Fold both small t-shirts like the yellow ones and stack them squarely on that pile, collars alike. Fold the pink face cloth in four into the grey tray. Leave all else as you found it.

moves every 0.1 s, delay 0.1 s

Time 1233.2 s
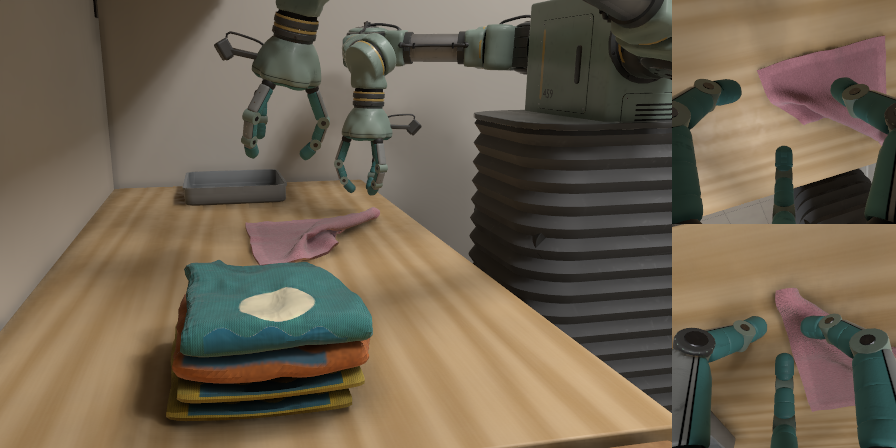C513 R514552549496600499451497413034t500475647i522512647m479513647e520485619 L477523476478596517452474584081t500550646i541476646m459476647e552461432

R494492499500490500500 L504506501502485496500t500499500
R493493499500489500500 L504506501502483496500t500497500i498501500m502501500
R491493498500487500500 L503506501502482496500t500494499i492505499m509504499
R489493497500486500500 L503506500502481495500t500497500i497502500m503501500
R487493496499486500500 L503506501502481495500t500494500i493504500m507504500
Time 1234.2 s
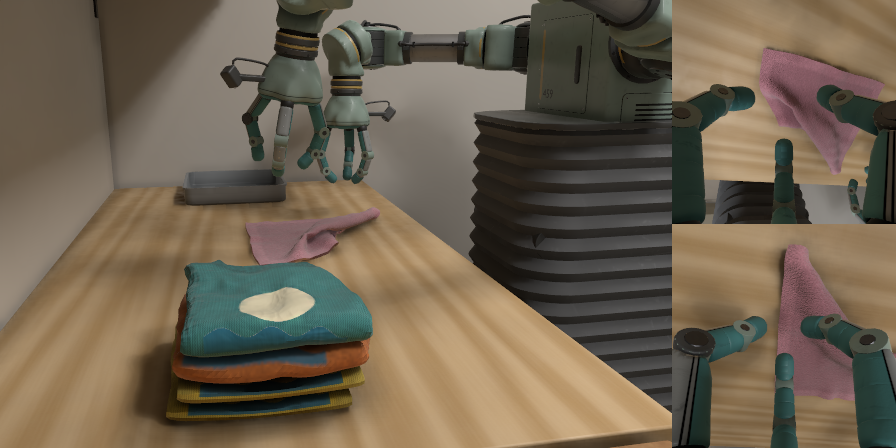C513 R503546546499600497487496401034t500475647i522512647m479513647e519486616 L479530476484598513412480543054t500537646i529483645m470483645e550463434

R477494493500484500500 L502508501502478494500
R477495492500484500500 L502508501502478494500i500500501m500500501
R476496493499483500500e496511484 L502508501502478494500t500494499i493504499m507504499
R477497493499483500500e496512483 L502508501503477495500t500496500i497501500m503502500
R478497493499483500500e497513484 L502509501503477495500t500494499i494503499m506504499
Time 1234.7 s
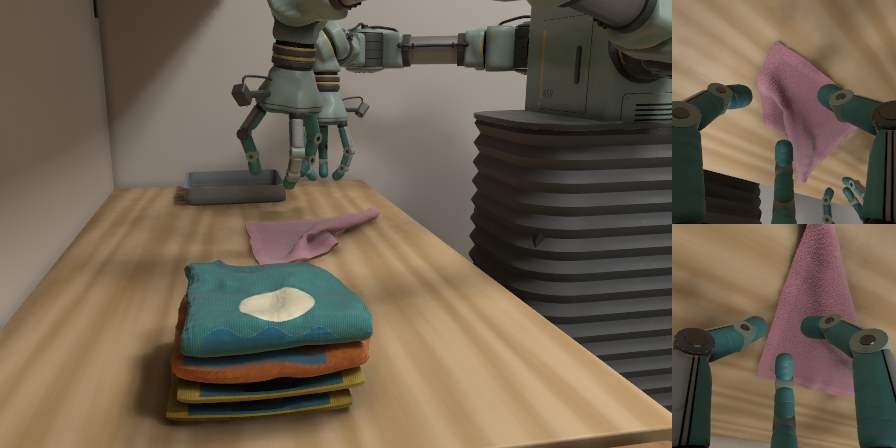C513 R493545544500600496508496400034t500475647i522512647m479513647e518488612 L480533476488598512402486515059t500539647i532482647m468481647e549465436

R479497493499484501500 L501509501502478495500t500488497i486508496m514508496
R481499493499484501500 L501509500502479495500t500497499i497502499m504502499
R481500494499484501500 L500510500501479496500t500493499i492505498m508505498
R482501493499483501500 L500510500501479496500t500504502i506496502m493496502
R482501494499484502500 L499510500500480496500i504498502m496497502
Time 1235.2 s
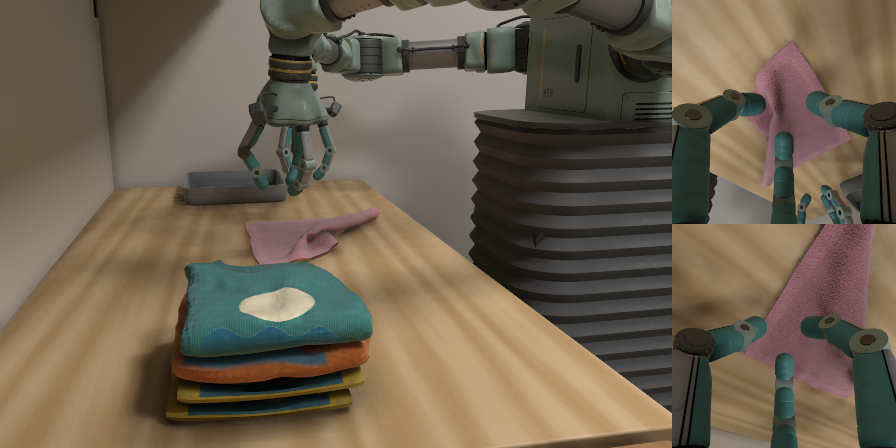C513 R484545541501600494532494405034t500475647i522512647m479513647e517492606 L480538476491599512402493483038t500529645i523487644m478487644e547467437

R483502493498484502500 L498510500501480496500t500503501i505497502m495497502
R483503494498485502500 L497509500501481497500i501500501m499499501
R484503494498485501500 L497509500501482497500t500495499i495503499m505503499
R485503495499486501500 L497509499500482497500t500498500i499501500m501501500
R486504494499487501500 L497509499500483497500t500494499i493504498m508505498
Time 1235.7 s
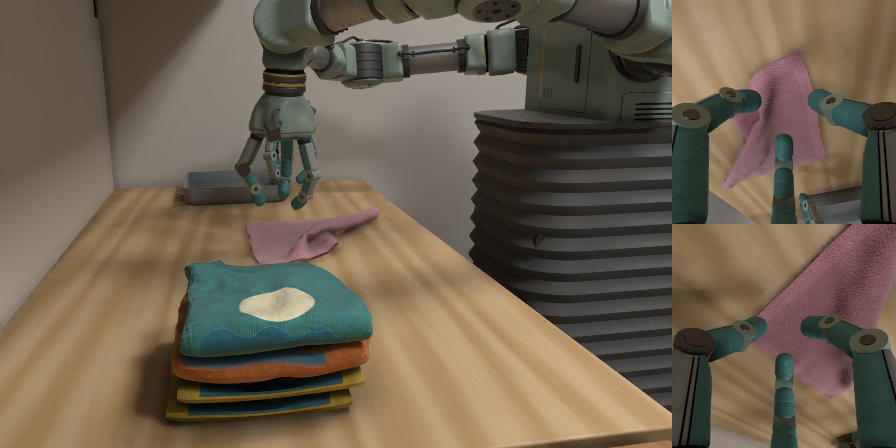C513 R476546538501600492553493416034t500475647i522512647m479513647e516496600 L478543476493599511410499455043t500530646i525485646m475485646e545471439

R486505494499487502500 L497509499500484497500t500500501i501499501m499500501
R486505495499488502500 L497508499501485497500t500497499i496502499m504502499
R487504495499488501500 L497508499501485497500t500501501i501499501m498499501
R488504495499489501500 L497507500500486498500i501499501
R489504495499489501500 L496507500500487498500i502499501m499499501
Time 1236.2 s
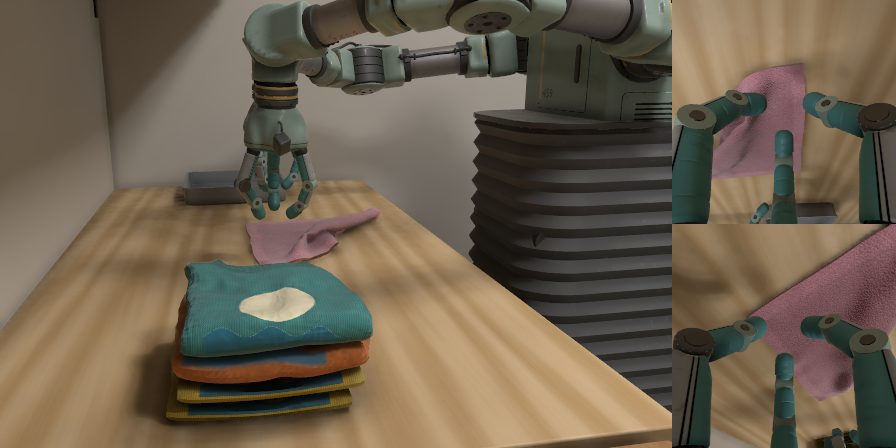C513 R469548536501600491568493427034t500475647i522512647m479513647e516498593 L477547476496599511424504436034t500526646i521488646m479488646e543474442

R490505496499490501500 L496507499500487498500t500499500
R490505496499490501500 L497507499501488498500i499501500
R490505496499491501500 L497507499500488498500t500495498i495503498m505503498
R491504495499491501500 L497506500500489498500t500499500i499501500m501501500
R491504496499491501500 L497506500500489498500t500496499i496503498m505503498
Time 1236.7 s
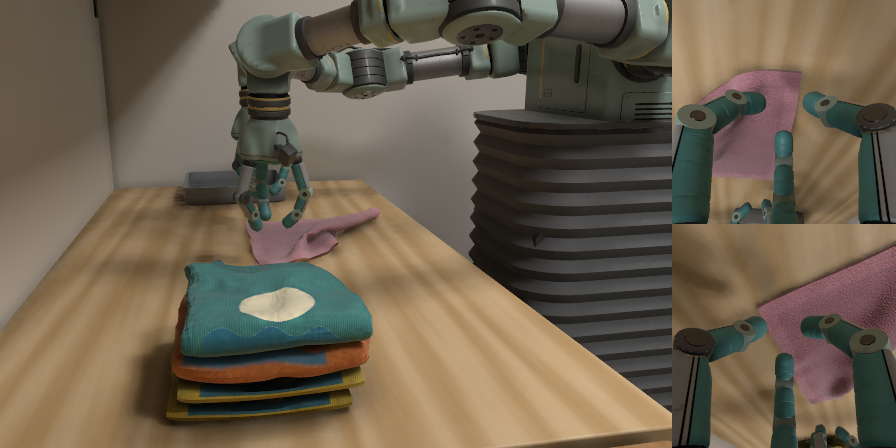C513 R464551534502599490579492439034t500475647i522512647m479513647e516500586 L475551475497599510437506423035t500526646i522487646m478487646e542477445

R492504497500492501500 L498505500500490498500t500501501i502499501m498499501
R495503499500494501500 L499504500500493499500i501499501
L500501500
hold
hold
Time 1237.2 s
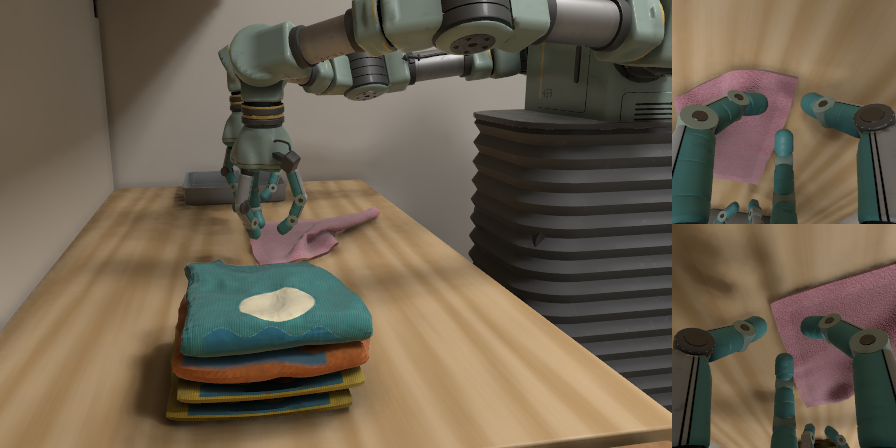C513 R461553532502599490585493447034t500475647i522512647m479513647e516500581 L473553475498599510448508415033t500525647i521488647m479488647e540479447

hold
hold
hold
R503498501
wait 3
R502501500 L502502501
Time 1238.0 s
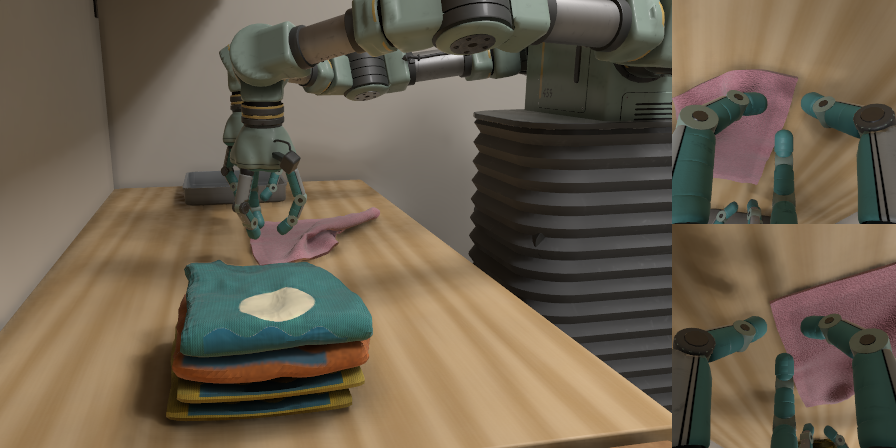C513 R461553532502599490585493447034t500475647i522512647m479513647e516500581 L473553475498599510448507415034t500525647i521488647m478487647e540479447

R502505500 L502505501
R502509500 L502509501500499500500
R502511500 L502511502
R502513499 L503514502
R502515499500500501500 L503516502501500500500
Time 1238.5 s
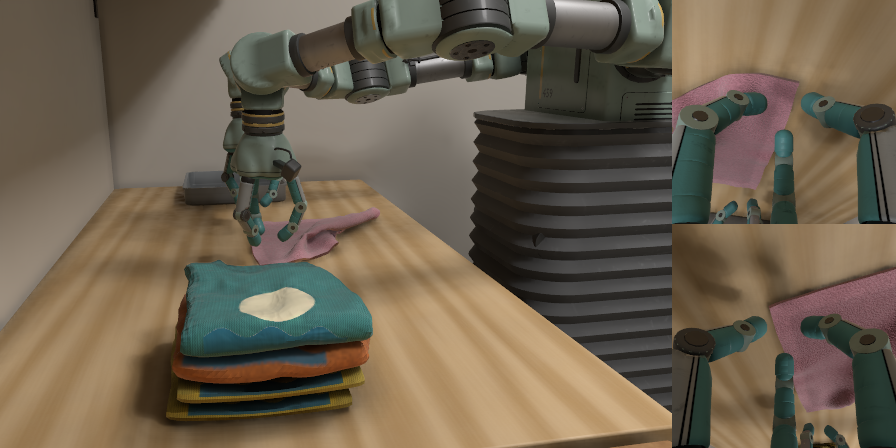C513 R461556532502599490585493447034t500475647i522512647m479513647e516502581 L473556475498599510448508415034t500525647i521488647m478487647e540481448

R502515499 L503515502
R502514499 L502514501
R502511499 L502512502
R502509499 L502510501
L502505501
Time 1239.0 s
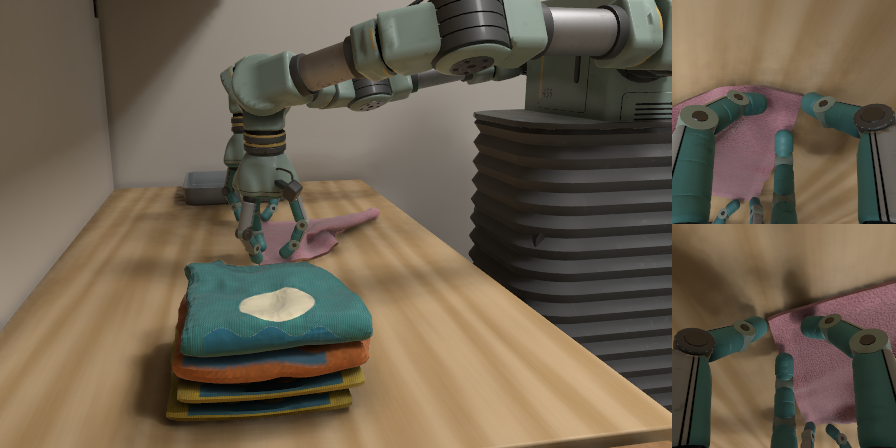C513 R461563531502599490585493447034t500475647i522512647m479513647e517505580 L473563476498599511448509415034t500525647i521488647m478487647e540485448

hold
R502499501
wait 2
R502499501
L502500500
R502500501 L502502501
hold
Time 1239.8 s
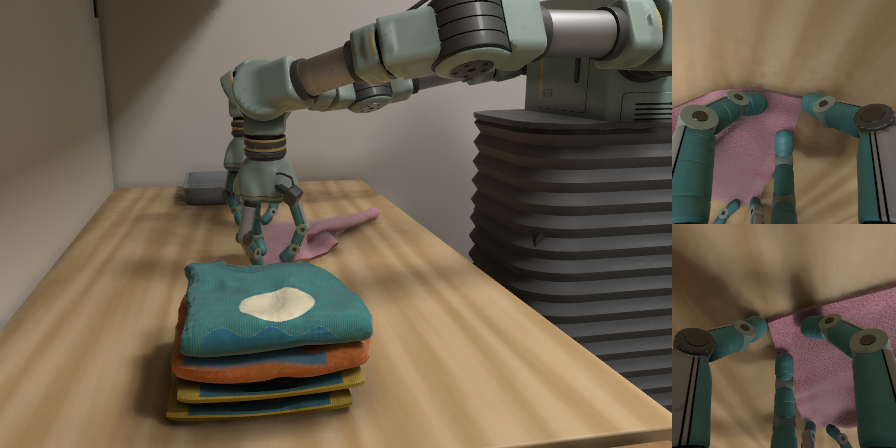C513 R461564531501599490585493447034t500475647i522512647m479513647e517506579 L473564476498599511448508415034t500525647i521488647m478487647e540486448

R503500501 L502503501i501500500
R502500500
Rt500505498i495497498m506496497 Lt500495499i495503498m506503498
R502501500t500512495i487492494m515491493 L501501500t500485494i482510491m519511491
Rt500518492i479488489m522487488 Lt500477489i472516483m529517482
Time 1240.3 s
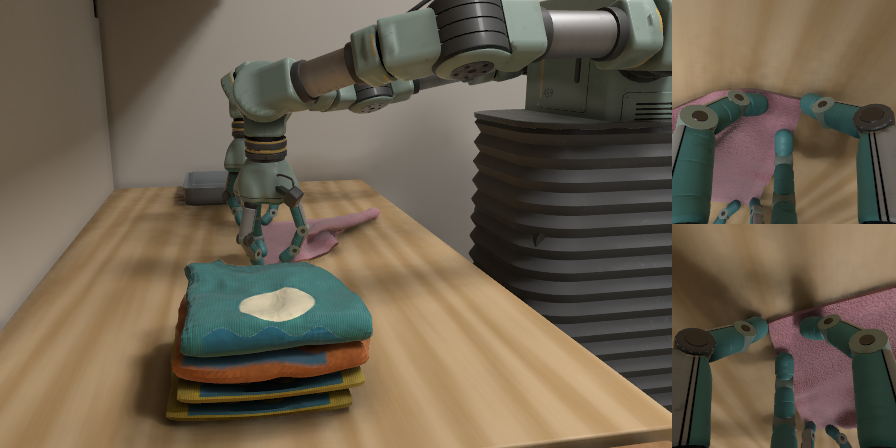C513 R461565531502599490585493447028t500477646i519511646m482511646e517506579 L474565476498599511448508415028t500522646i519489645m481489646e540487448

R502500501t500516493i480489489m519489489 L501500500t500479489i474515483m526515482
Rt500507498i491495496m508495496 L502499501t500491496i487507493m513507492
R502499501t500486507i514509508m486509508 L502500501t500498500i493502498m508502497
R502498501t500483507i517511508 L502498501t500501502i497499501m504500500
Rt500486505i514510506 Lt500500501i497500500m505501499
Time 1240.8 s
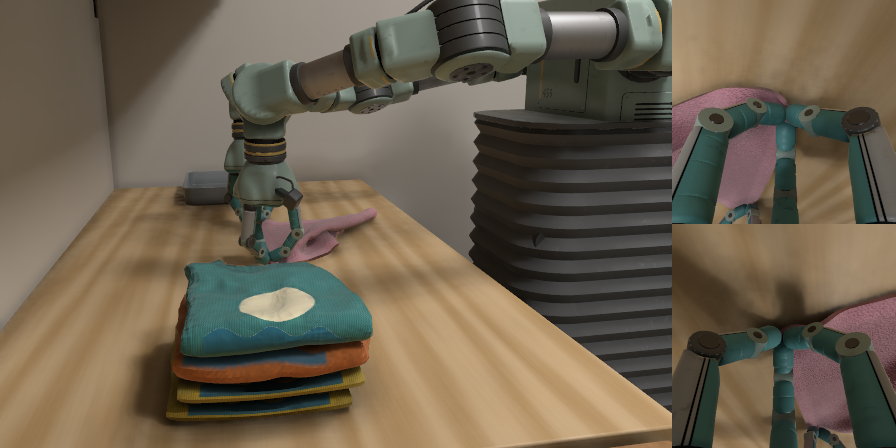C513 R461565531501599490585493447011t500484645i511506643m490506643e517507579 L473565476498599511448508415003t500510642i508498641m491497641e540487448

Rt500495501m494503502 Lt500499500i496500499
Ri505503502 Lt500497500i495501499m507502498
Li495501498
Rt500501500m501499500
Rt500505500i498498501m505497500 L502500500t500490495i486506492m516507491
Ri497497501 L502501500t500482489i477512483m525513482
Rt500505500i496497500m505497500 Lt500482489i476512482m525513481
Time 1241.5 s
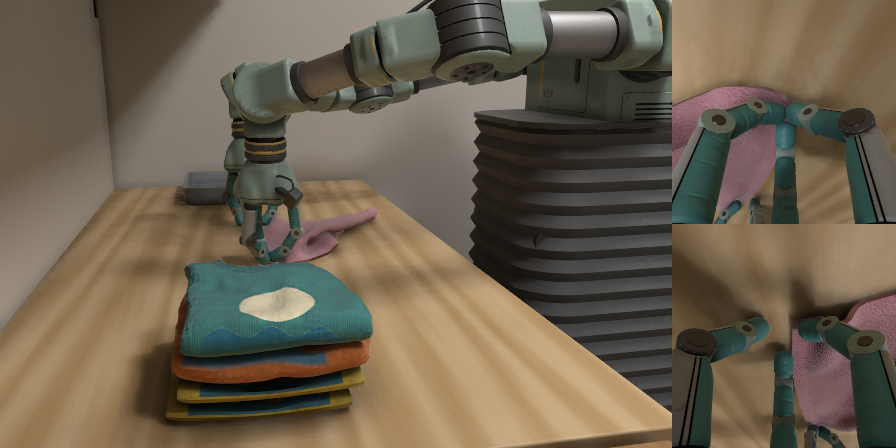C513 R461565531501599490585493447027t500478647i519512646m482510647e517506579 L473565476498599511448508415002t500510643i507497642m491496643e540487448

Rt500505500i496497500m505497500 Lt500482488i476512481m526513480
Rt500505500i496497500m505497500
Rt500505500i496497500m505497500 L502502500
Rt500505500i496497500m506497499
Rt500505500i497497500m506497499
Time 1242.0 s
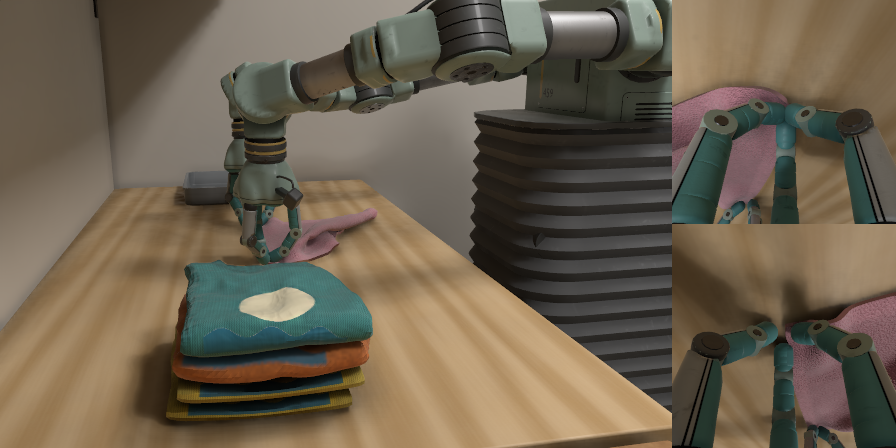C513 R461565531502599490585493447011t500486647i512508646m489506647e517506579 L473565476498599511448508415001t500508643i507498643m491497643e540487448

Rt500505500i497497501m506497500
Rt500505500i497497501
R502500501t500506499i496497500m506497499
Rt500506500i495497500m506497499
R502501501t500507499i495497499
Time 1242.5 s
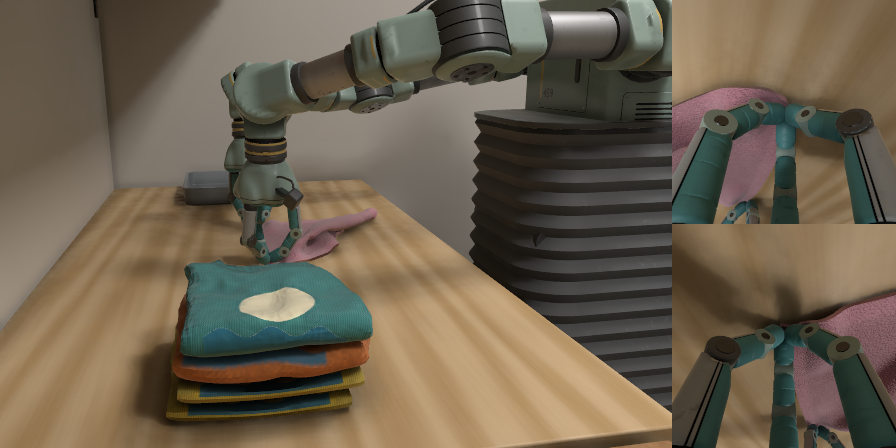C513 R461565531501599490585493447000t500492647i507504647m494503648e517506579 L473565476498599511448508415001t500508643i507498643m491497643e540487448

Rt500507499i494497499
Rt500505498i497498499m505497497
Rt500516491i484490489m520488487
R502501501t500526483i472483477m531482474
Rt500530478i467480468m537478465 L502502501
Ri467480469
hold
Rt500529479 L502501500
R502501501
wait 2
R502499501 L502500501
R502498501i468480470m536478466 L502499501
R502496501t500521486i475484479m528483476 L502498501
R502495501t500509494i488492492m513492490 L502497501
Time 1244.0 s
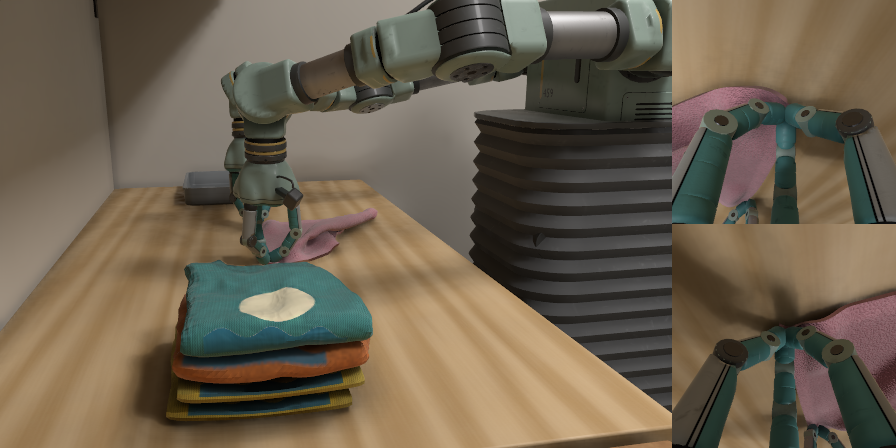C513 R461565531501599490585493447000t500495648i505504647m495504649e517506579 L473565476498599511448508415001t500508643i507498643m491497643e540487448

R503493500t500493499i505501499m496502497 L502495501
R503492500t500499499i501499499m500500497 L503493501
R503491500t500492499i507504499m493504498 L503492501
R503490500t500497500i503502500m497501500 L503492501499500500500
R503490500t500489500i510506500m491505500 L502492502
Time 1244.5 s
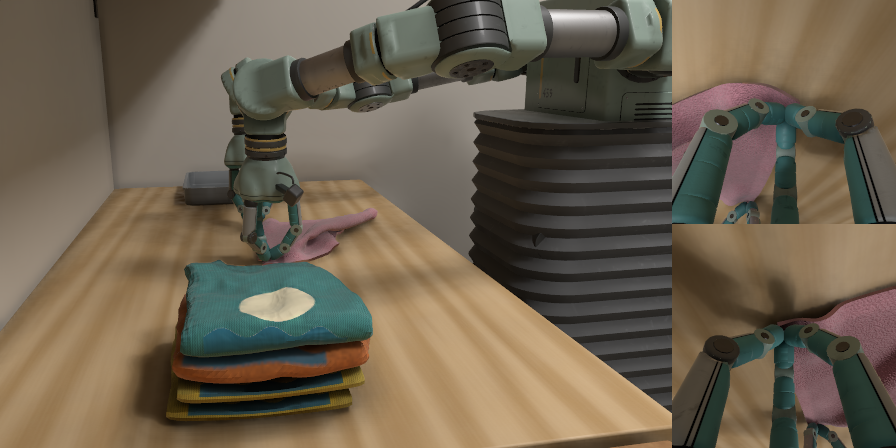C513 R461563531501599490585493447002t500491647i508504646m492505646e517506580 L474564477498599511448508415001t500508643i507498643m491497643e540486448

R503490500t500497500i504502500m497502500 L502492502
R503491500t500490500i509505500m491506500 L502491502
R503491500t500497499i503501500m497502500 L502492502
R504492500500500499500t500490499i509505500m490505500 L502493502
R504493500t500497500i503502500m497502500 L502494502
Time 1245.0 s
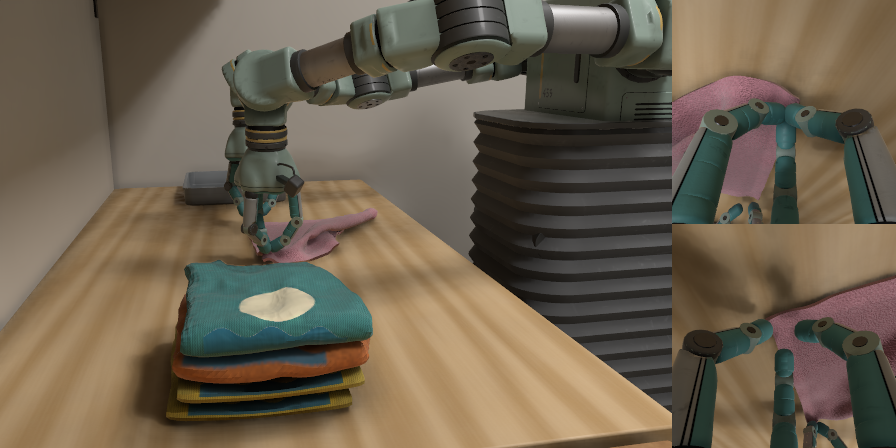C513 R462559531501599490585493447024t500479647i517510646m483510646e517504580 L474561477498599510448508415001t500508643i507498643m491497643e540484448

R504494500t500491500i509505500m491505500 L502494502
R503494499 L502495501
Ri505503500m495503500 L502496501
hold
hold
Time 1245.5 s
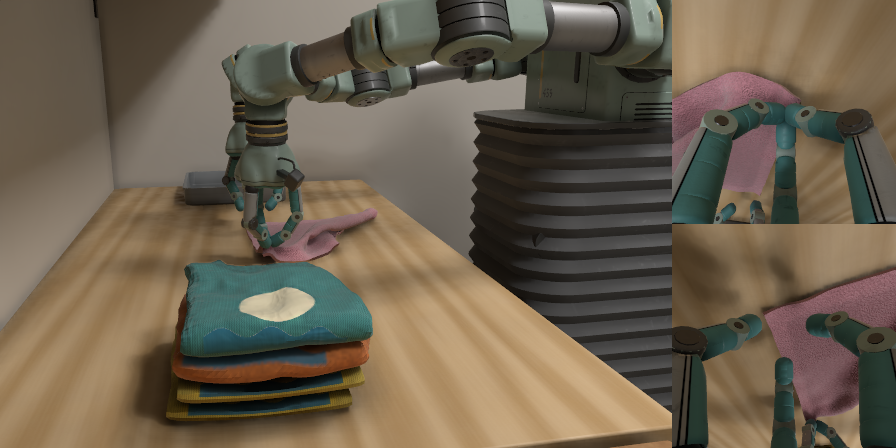C513 R462557530502599490585493447044t500470646i526515646m474515646e517503580 L474559478498599510448508415001t500508643i507498643m491497643e540483448

hold
R502501500
R502504499501500501500m501500500
R502507497
R502509496
R502510496501500501500
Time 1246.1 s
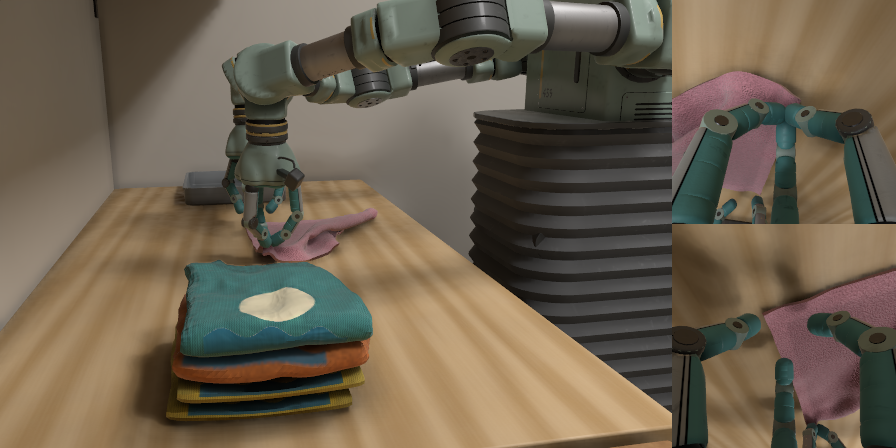C513 R462559530502600491585494447045t500469646i527515646m474516646e517503579 L474559478498599510448508415001t500508643i507498643m491497643e540483448

R502511496502500501500m500499500
R502509497t500504499i495497498m505497498
R501507497t500499500i499500500m500499500
R502504498t500504499i494497498m506497498
Rt500499501i502501501m498501501
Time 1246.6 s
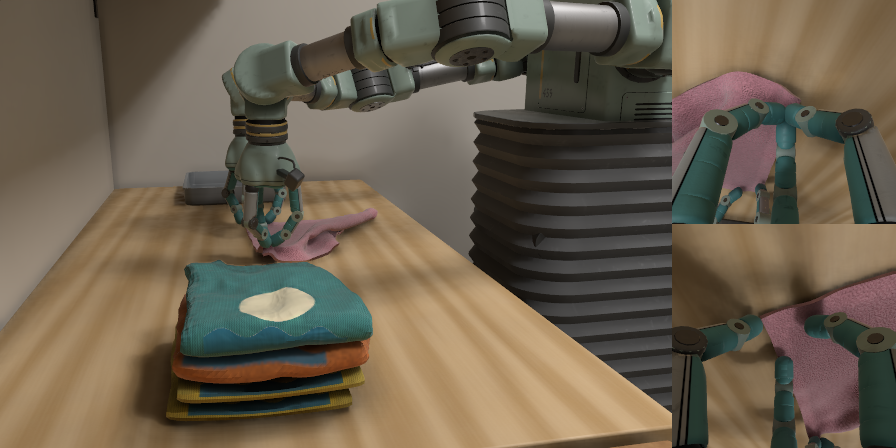C513 R462564528501600493585495447041t500470646i524514646m476514646e518505576 L474559478498599510448508415001t500508643i507498643m491497643e540483448

hold
hold
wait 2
R502499501
R502501501
hold
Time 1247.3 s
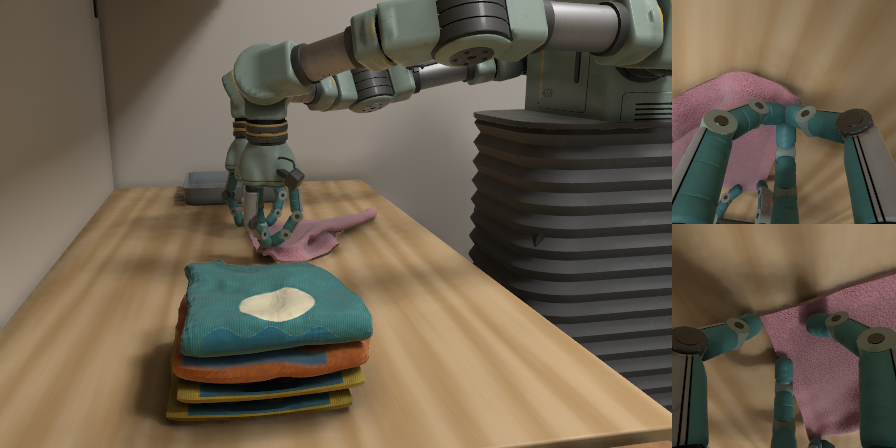C513 R462564527501600493585495447043t500470647i526515646m475515646e518506575 L474559478498599510448508415001t500508643i507498643m491497643e540483448

R502502501
hold
R502501501t500502500i499499500m501499500
R502501500t500510497i488493496m512493496
Rt500519493i478487490m522487489
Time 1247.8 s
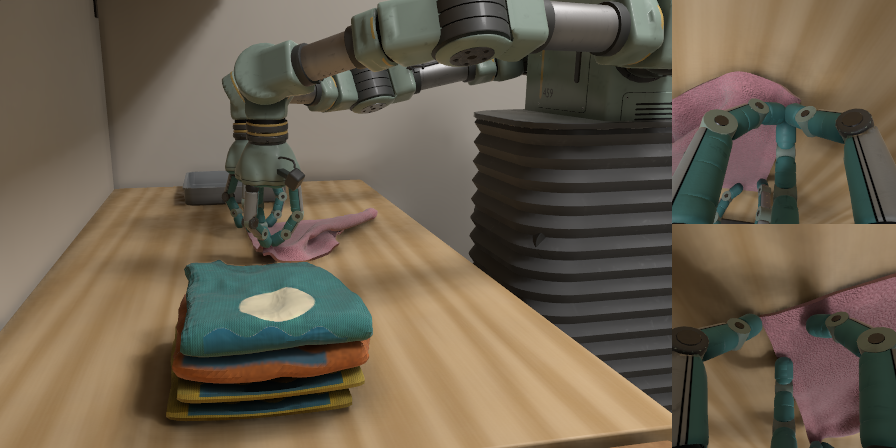C513 R462565528501600493585495447042t500471647i525515646m475514646e518506575 L474559478498599510448508415001t500508643i507498643m491497643e540483448

Rt500521491i475485487m525485486
R502500501t500511496i487492494m513492494
Rt500501501i498499501m502500501
R502500501t500498503i502501503m498503504
R502500501t500497503i503502503m496504504
